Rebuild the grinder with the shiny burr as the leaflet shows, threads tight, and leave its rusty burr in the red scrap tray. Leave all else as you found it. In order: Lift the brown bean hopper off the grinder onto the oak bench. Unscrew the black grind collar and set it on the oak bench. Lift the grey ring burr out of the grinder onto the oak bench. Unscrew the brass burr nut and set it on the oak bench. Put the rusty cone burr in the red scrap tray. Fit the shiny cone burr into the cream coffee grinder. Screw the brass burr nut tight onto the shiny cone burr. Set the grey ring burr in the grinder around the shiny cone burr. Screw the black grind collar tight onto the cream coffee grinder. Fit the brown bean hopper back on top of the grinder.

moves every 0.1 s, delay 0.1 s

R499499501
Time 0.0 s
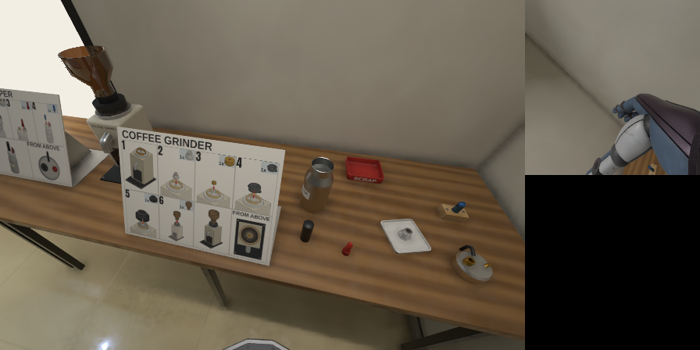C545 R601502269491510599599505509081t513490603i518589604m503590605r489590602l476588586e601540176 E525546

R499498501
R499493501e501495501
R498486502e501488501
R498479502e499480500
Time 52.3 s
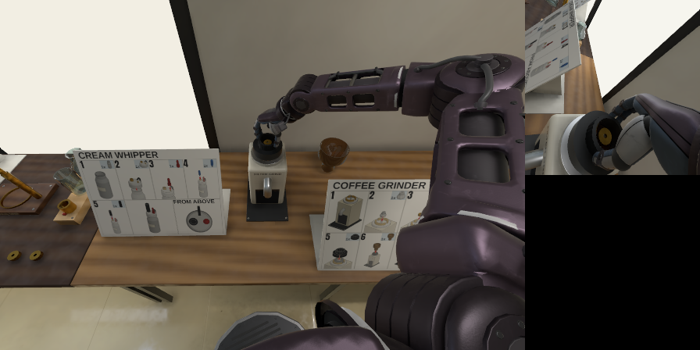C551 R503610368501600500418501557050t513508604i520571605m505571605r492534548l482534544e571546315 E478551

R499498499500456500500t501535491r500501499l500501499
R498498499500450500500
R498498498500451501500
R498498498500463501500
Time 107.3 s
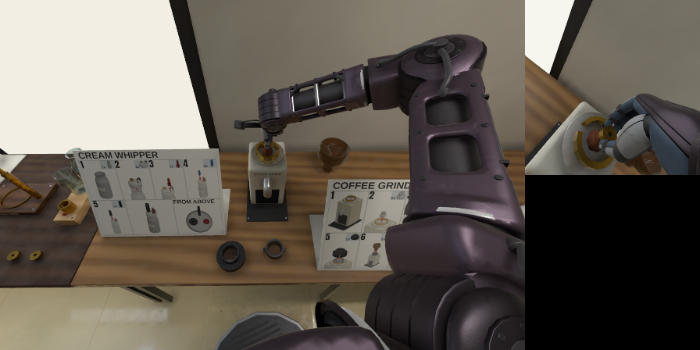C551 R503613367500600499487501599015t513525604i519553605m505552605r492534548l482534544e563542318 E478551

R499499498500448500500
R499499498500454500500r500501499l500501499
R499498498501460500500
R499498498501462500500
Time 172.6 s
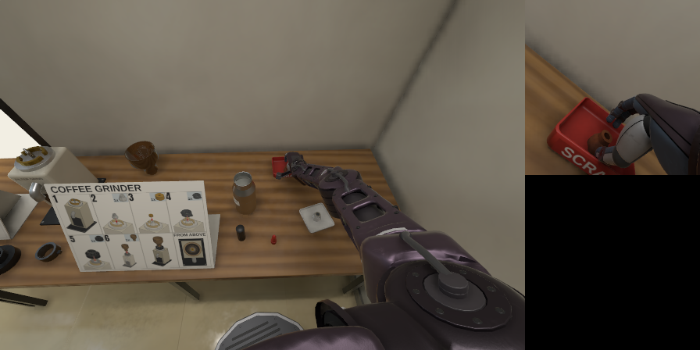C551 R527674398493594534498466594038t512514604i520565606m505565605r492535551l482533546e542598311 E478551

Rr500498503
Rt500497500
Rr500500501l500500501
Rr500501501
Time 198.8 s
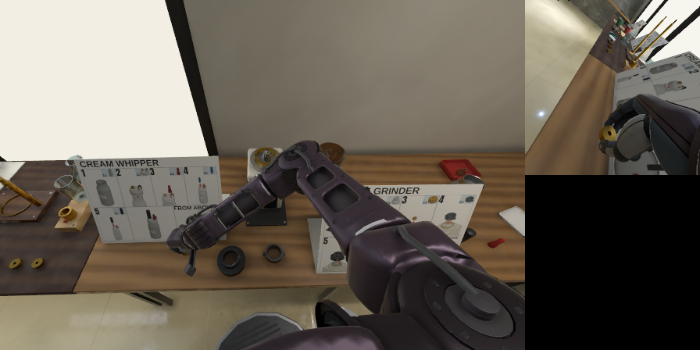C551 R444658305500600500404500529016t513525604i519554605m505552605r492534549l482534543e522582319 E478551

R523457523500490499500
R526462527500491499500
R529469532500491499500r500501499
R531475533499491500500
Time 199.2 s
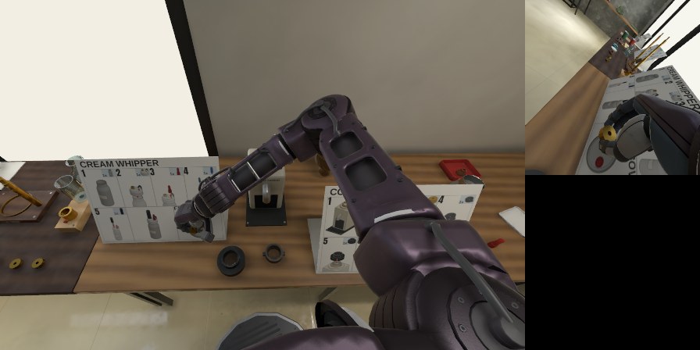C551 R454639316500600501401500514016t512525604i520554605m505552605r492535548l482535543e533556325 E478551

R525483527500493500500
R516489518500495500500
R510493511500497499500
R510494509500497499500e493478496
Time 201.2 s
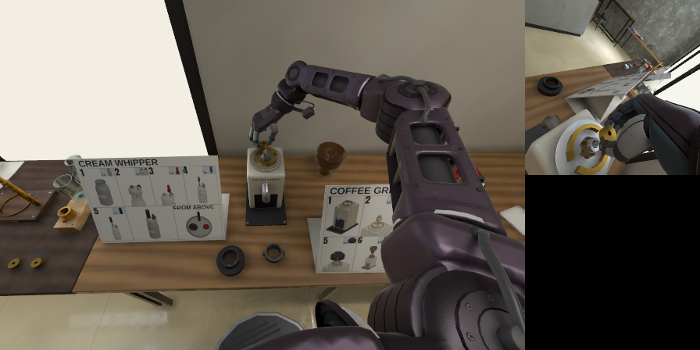C551 R501612366500600500404500472016t512525604i520554605m505552605r492535547l482535543e558556321 E478551

R500500499
hold
hold
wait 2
R499499498e500497500
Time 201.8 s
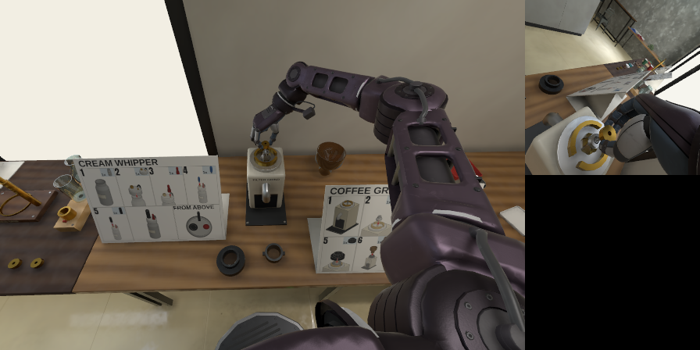C551 R502613366501600500404501472016t512525604i520554605m505552605r492535547l482535543e558556321 E478551

Re500496500
hold
R499499498
hold
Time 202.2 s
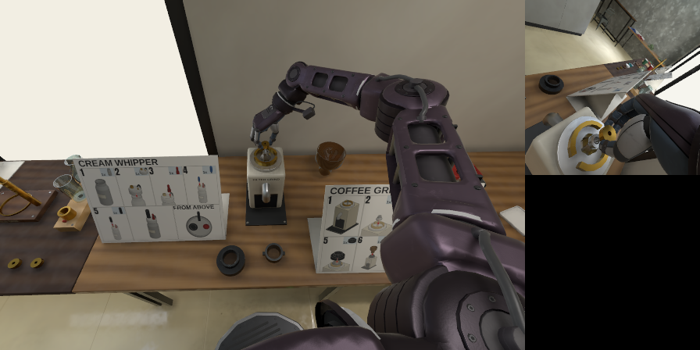C551 R501613366501600500404501472016t512525604i520554605m505552605r492535547l482535543e558555321 E478551

hold
R500500499
R500501499
R501503499
R501504498
R501505498
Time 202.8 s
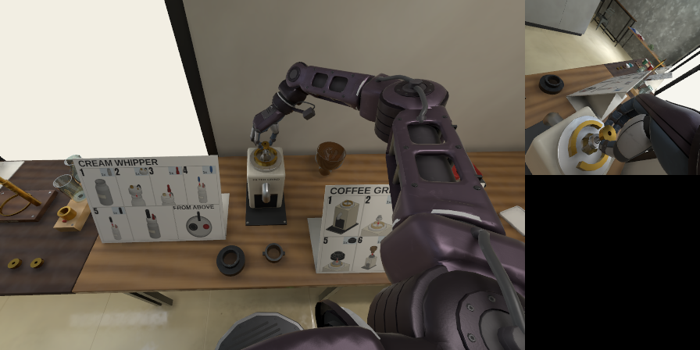C551 R502614366501600500404501472016t512525604i520554605m505552605r492535547l482535543e558555321 E478551

R500505498
R499504499
R499502499
hold
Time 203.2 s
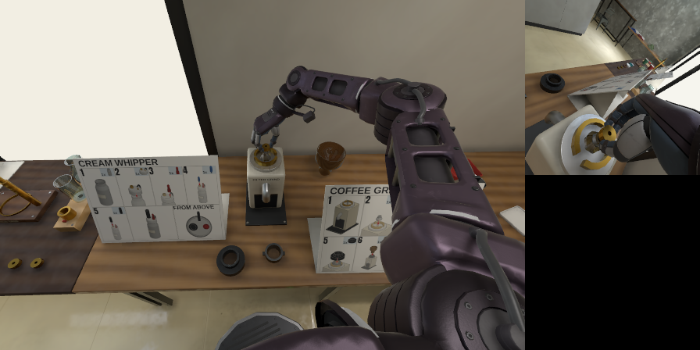C551 R502616366501600500404501472016t512525604i520554605m505552605r492535547l482535543e557556322 E478551

hold
R500500499t501520493i499490497m500492497r499501500
R499501499t502523491i499488496m500490496
R499502498
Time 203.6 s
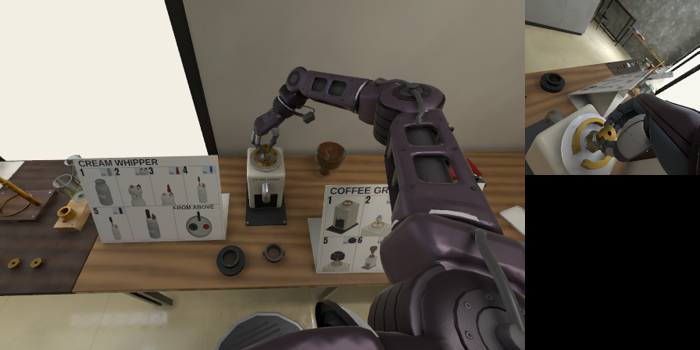C551 R502616366501600500404501472015t512525604i520554605m505553605r491536547l482535543e557557322 E478551

R499502498500503500500t503524491i498487496m499489496
R500501499500522500500t503523491m499489495
R500500499501542500500e533485489
R501499498501549500500
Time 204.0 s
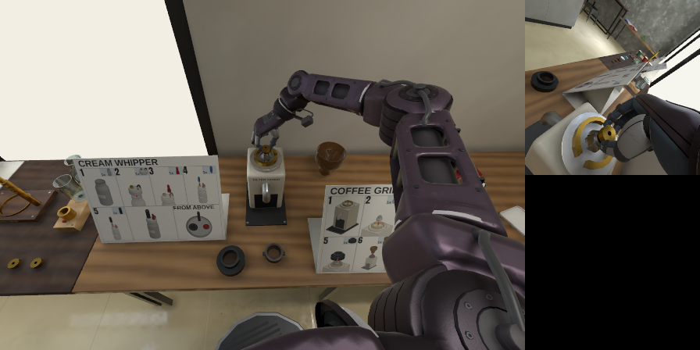C551 R502617366501600500401501490014t511525604i521553605m504552605r491536547l482535543e560557321 E478551

R500500498501544501500
R499500498500540501500
R499499498500536501500
R499500498500532500500e494475500
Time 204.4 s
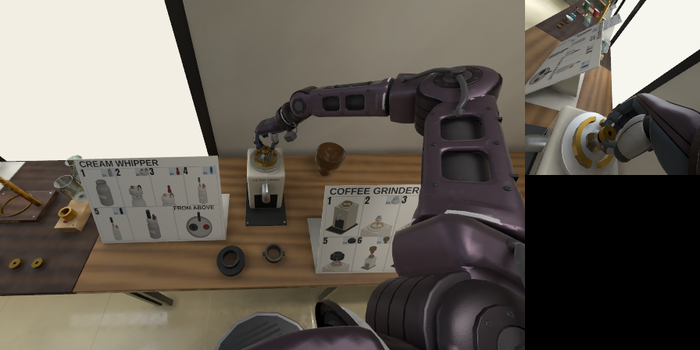C551 R502618366501600500415500553014t510526604i521553605m504552605r491536547l482535543e568545317 E478551

R499500497499530500500t506523491m500490496e498490500
R499500497499533500500e504510499
R499500498500544500500e504525501
R500499498501554500500
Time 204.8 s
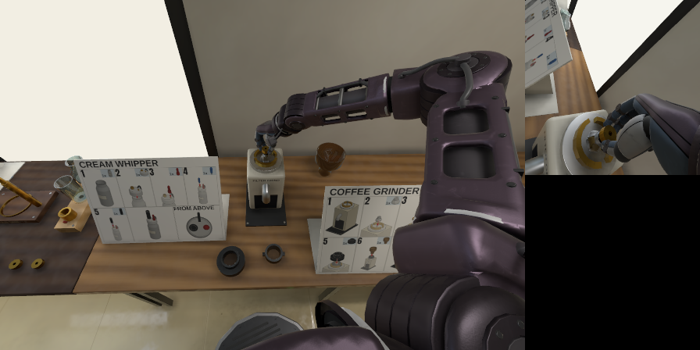C551 R502617366501600499448501585014t510526604i521553605m504553605r491536547l482535543e568546317 E478551

R499499499501559500500e476511512
R499500499500560500500e462500515
R498500498500559500500e450488515
R499500498500560499500e440478512
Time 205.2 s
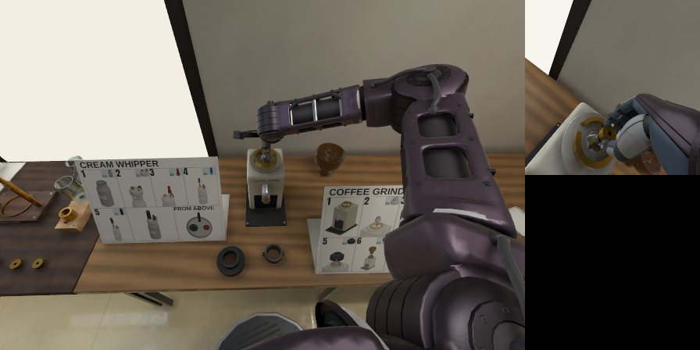C551 R502618366499600500525500597014t511526604i521553605m504552605r491536547l482535543e555547322 E478551

R499500499499560499500e434474508
R499500499499560499500e433479503
R500501499499560499500t506523491i497487495e434485498
R500500499500553499500e440492495
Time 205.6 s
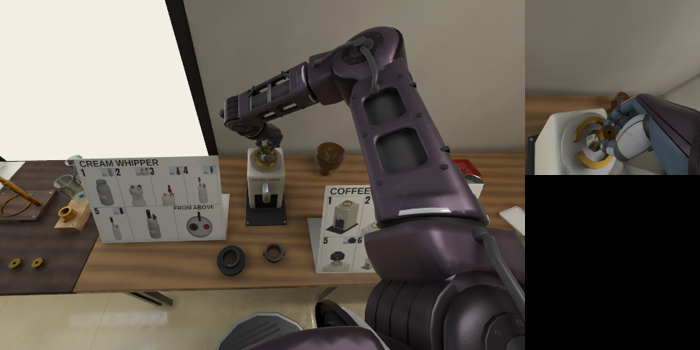C551 R502618366500600500587500549014t512525604i521553605m504551605r491536547l482535543e531538324 E478551

R499500499500533499500
hold
hold
Rt505522492i498488496m500492497
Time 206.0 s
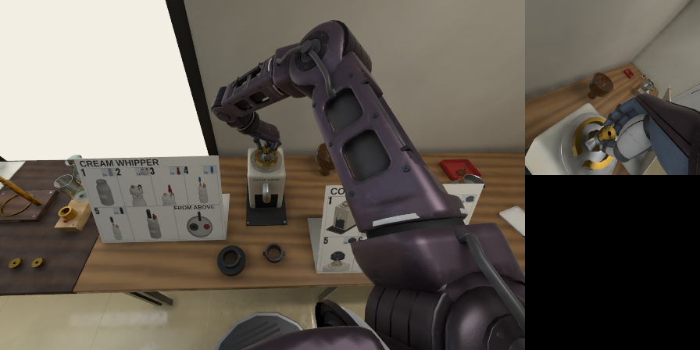C551 R502618366500600501597499523014t512525604i521553605m504551605r491536547l482535543e522537323 E478551

R499500499499498500500t503510497i499495498m500496498
R499500499499491500500t500499500i500501500m500501500e502494499
R499500499499482500500t500498500i500503500m500503500
R499499499499465500500t500496500i500504500m500505500
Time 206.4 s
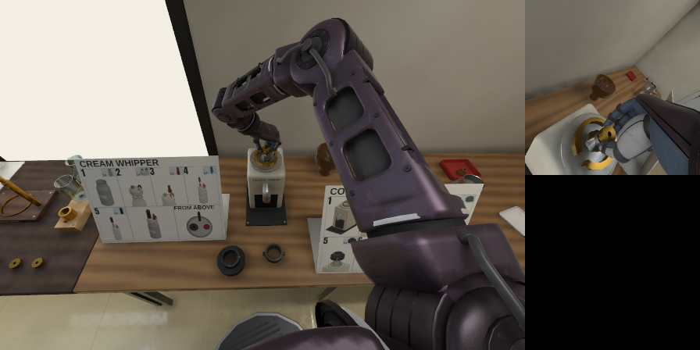C551 R502618366500600501595499530018t512523604i521554605m504552605r491536547l482535543e522537323 E478551

R499500498499450500500t500493500i500508500m500509500r500500501l500499501e536488500
R499499497499442500500i499506500m501508500r500500503l500498505e556500502
R499499497500440501500t500497500m501505500r500499504l500499504e570515501
R499499499500440501500r501497504e574526497
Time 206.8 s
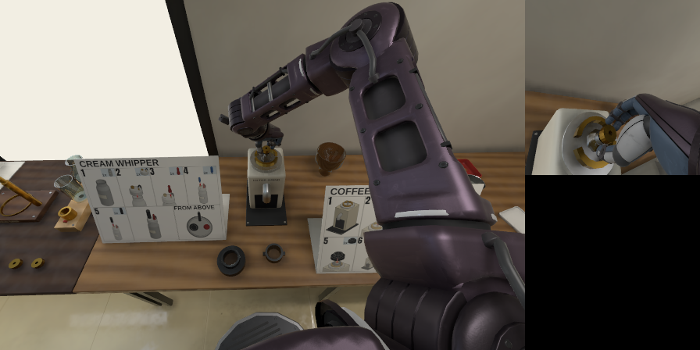C551 R502618366500600499547501588032t512516604i520561605m505562605r491536550l482533546e542535323 E478551

R499499499501439501500r500498504l501500501e572533491
R500498500501439500500t501500500r500499504l501500501e563532486
R501498500501441500500l500500501e548524484
R501499500501449500500l500500501
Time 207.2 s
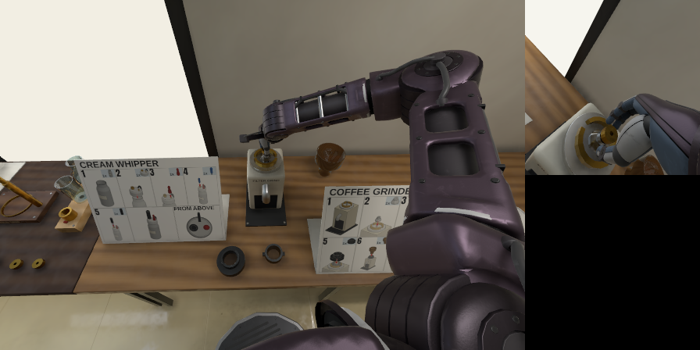C551 R502618365501600499475501597032t512517604i520562605m505562605r492534554l482533547e561544320 E478551

R500499500500459501500l500500501
R500499500500465501500l500500501
R500499500500467500500l500500501e501499500
R500499501501467500500
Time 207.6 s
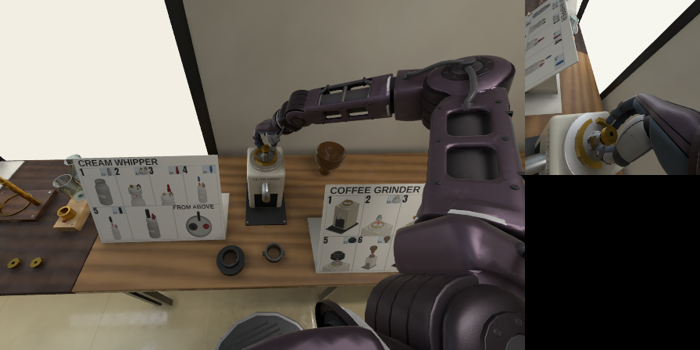C551 R502617366501600499427501568032t513517604i520562605m505562605r492534555l482533549e569545316 E478551

R499499501501467500500
R500500499500466500500l501500501
R500499499500459500500
R499499498500450500500e476521511
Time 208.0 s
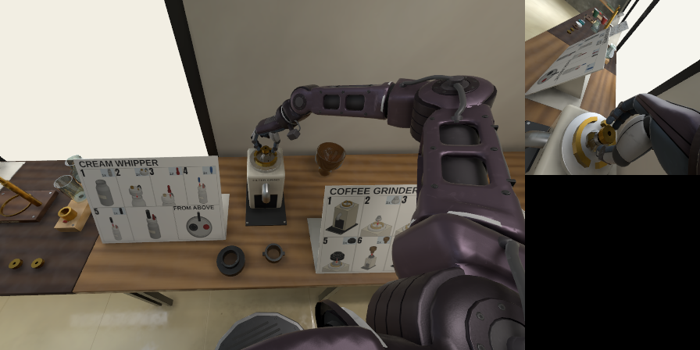C551 R502617366501600500404501528032t513517604i520562605m505562605r492534555l482533550e569551317 E478551

R498500498500443500500
R498499499500440500500
R498499498500456501500l500499500
R498499498500478501500
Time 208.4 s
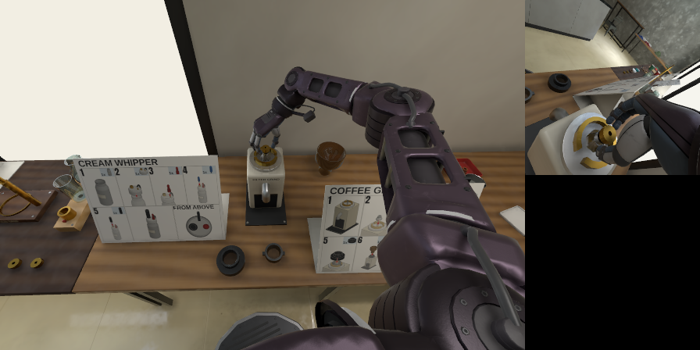C551 R502617366500600500413500450032t513517604i520562605m505562605r492534555l482533550e551560323 E478551

R500499498
hold
hold
hold
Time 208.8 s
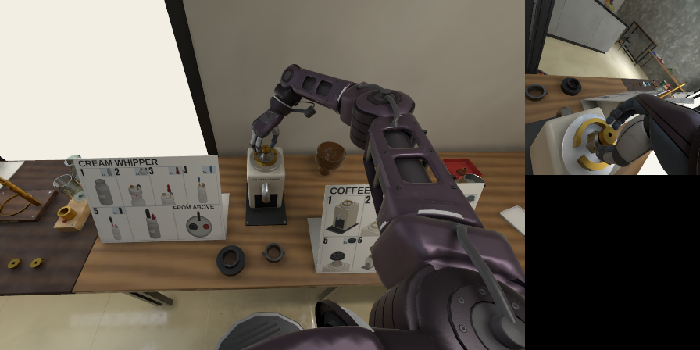C551 R502617366499600500416499446032t513517604i520562605m505562605r492534555l482532550e549560324 E478551

hold
hold
hold
R500500499t500505500i500496500m500496500
hold
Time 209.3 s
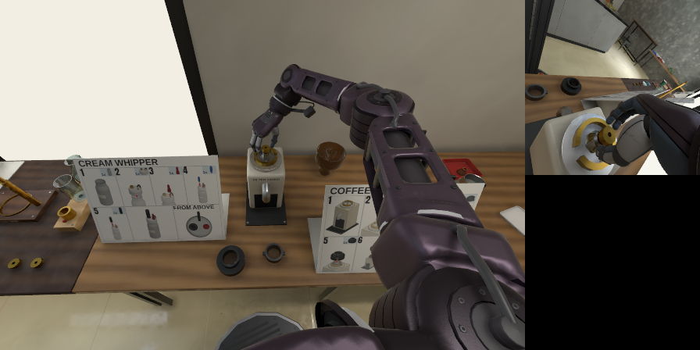C551 R502617366500600500416500446032t513517604i520561605m505562605r492534555l482532550e549560323 E478551

R499499499500500499500i500496500m500496500
Rt500504500i500496500m500496500
Rt500504500i500496500m500496500
Rt500504500i500496500m500496500
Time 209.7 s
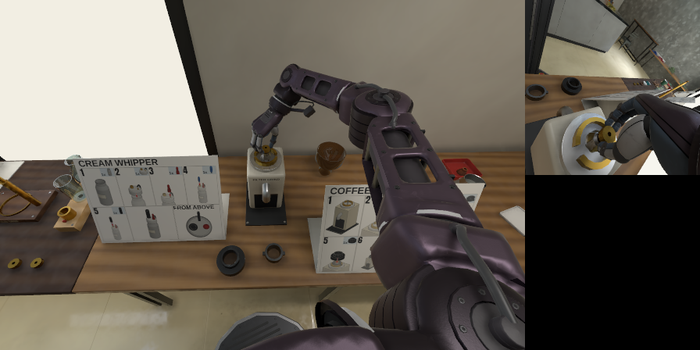C551 R502617366500600500416500446020t513523604i520555605m505555605r492534555l482532550e548560324 E478551

Rt500499500i500499500m500496500
Rt500505498i500498499m500498499
Rt501515495i499493498m500494497r500500498l500501498
R500500499t502521493i499490497m500492496l501500498
R499500499500506500500t501516495i499492498m500493497r500500497l501500498e507496498
R499499499501526500500l501500498
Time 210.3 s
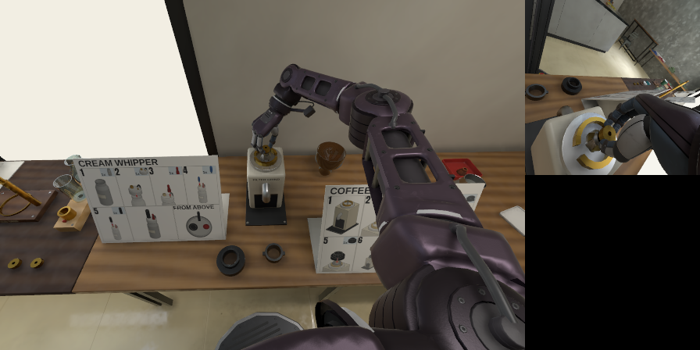C551 R502617366500600500416500447016t513526604i521554605m505554604r492534554l482533548e548560324 E478551

R500499498501545500500t501516495i498492498r500500498
R500499498501554501500t502518494i498491497m500493497r500500498l500500498
R499499499500554501500t503519494i498489497m500492497r500500498l500500498e538481485
R499499499500547501500t504521492i497488496m499490496r500500498
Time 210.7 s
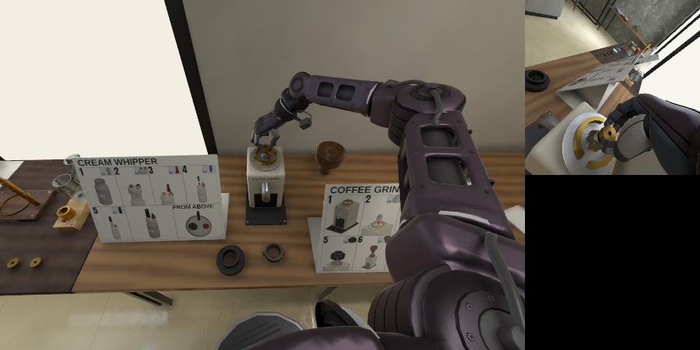C551 R502616366501600501400501503015t512526604i521554605m505554604r492533551l482533546e563556320 E478551

R498499499500540501500t504522492m499489496r500500498l500501498e510472494
R498499499500536501500r500501498
R498499499500534501500t503522491i498488496e498478499
R498500498500533501500m501491496r500501499l500501499e501494499
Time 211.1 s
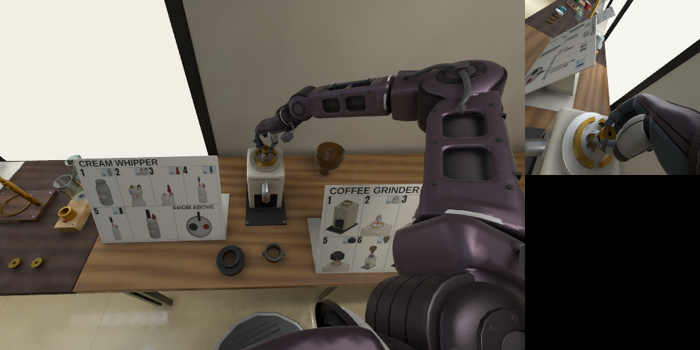C551 R502618366501600500419501559015t513526604i520554605m504553605r492534548l482534544e568544317 E478551

R498500499500533500500e504510499
R498500499500538500500
R499499500500547500500
R498499500500554500500m499489495r500501499
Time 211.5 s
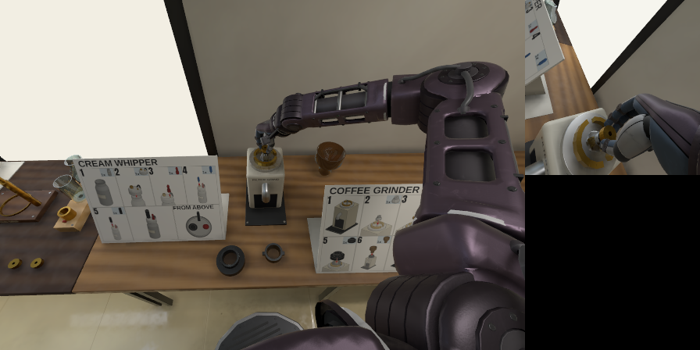C551 R502617366501600500451501587015t512526604i520554605m505554605r492534548l482535543e568547317 E478551

R498500500500557500500e467503514
R499500500500558500500e459497515
R499500500500558500500e449486514
R499500500500558499500e441478510
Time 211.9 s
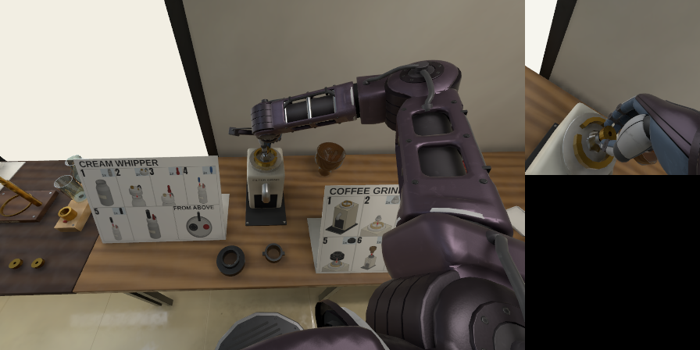C551 R502618366499600500534501594015t512526604i520554605m504553605r492535547l482535543e553547323 E478551

R500500500500558499500e435476506
R500500500500558499500e433478500
R501500499499558499500e433484496
R500499499500546499500e447493494
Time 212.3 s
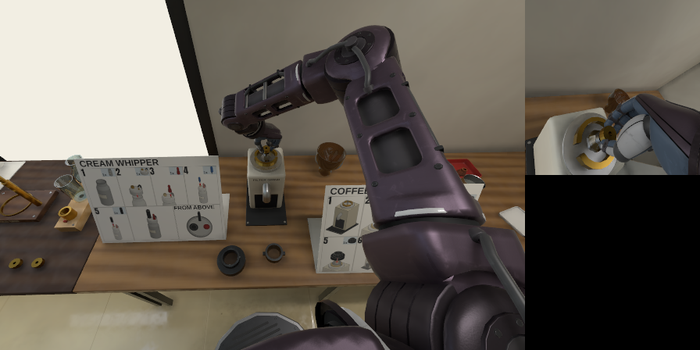C551 R502617366500600500586500552015t512526604i520553605m504553604r492535547l482535543e535539324 E478551

R499499499500525499500t504523491m501492496r499501500
R500499499500509500500
hold
hold
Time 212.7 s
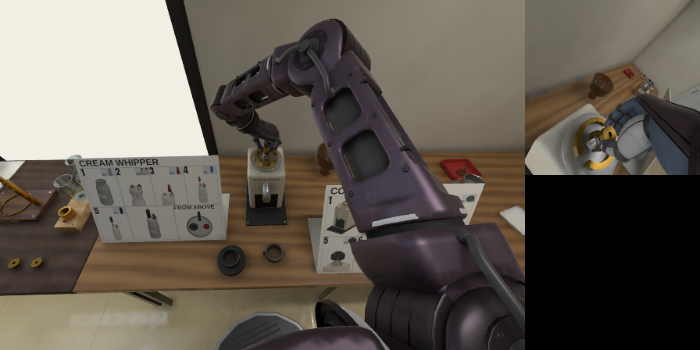C551 R502617366500600501597500522015t512526604i520553605m505553605r491536547l482535543e521537323 E478551

R500500499499499500500t504517494i498491497m500493497
R500500499499497500500t501506498i499497499m500497499
R500500499499491500500t500499500i500501500m500501500
R500500499499483500500t500497500i500503500m500503500
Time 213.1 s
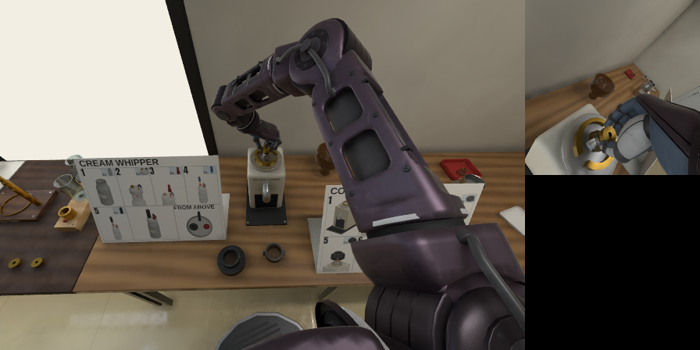C551 R502617366500600501597500525017t512524604i520554605m505553605r491536547l482535543e522537323 E478551

R499500499499466500500t500496500i500505500m500506500
R499500498499450500500t501494500i500507500m500508500r500498502l500500502e534486500
R499499497500442500500t501494500m500505500r500499502l500499503e554498502
R499499497500440500500t501497500r500499506l501498505e568514501
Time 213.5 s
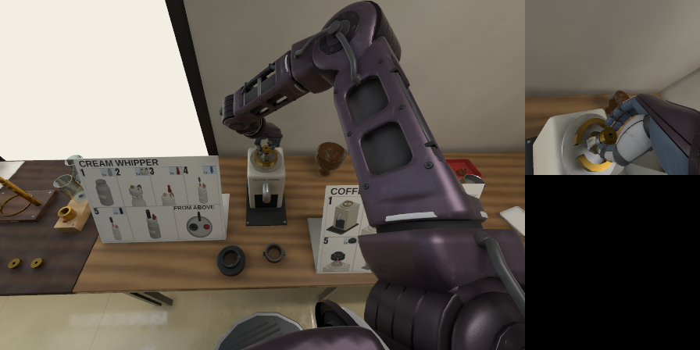C551 R502618366500600499564500577031t512517604i520561605m505561605r491535549l482534545e535533322 E478551

R499500498500440501500r500499505e573527497
R499499499500440501500r500500503l500500502e572533491
R500498499501439500500r500500502l500500501e564532486
R501498500501441500500l500500501e549524485
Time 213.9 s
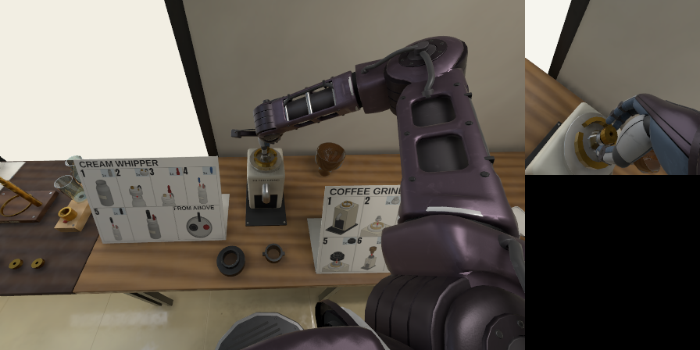C551 R501618366501600499486501599032t513516604i520561605m505561605r491534554l482533548e561544320 E478551

R501499500501449500500
R500500500501458501500r500500501l500500501
R500501500500464501500
R499499501500467500500e503504498
